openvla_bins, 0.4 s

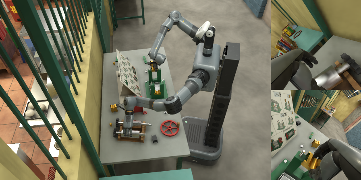R 171 -180 2009, 4 68 73, -8 -73 68, 28, tips 17 24 123, 26 69 124, 6 69 125, -14 43 56. L -55 290 1723, 8 67 73, 14 -74 66, 70, tips 17 -4 123, 27 -90 125, 6 -90 124, -16 -90 121. Base. Camera 1547, -9 -68 -73

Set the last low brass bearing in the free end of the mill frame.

131 134 135 125 98 156 35 127 121 131 128 131 129 128 131 130 128 128 128 128 128 128 128 128 128 185 128 128 128 128 128 128 128 128 128 128 128 128 128 128 128
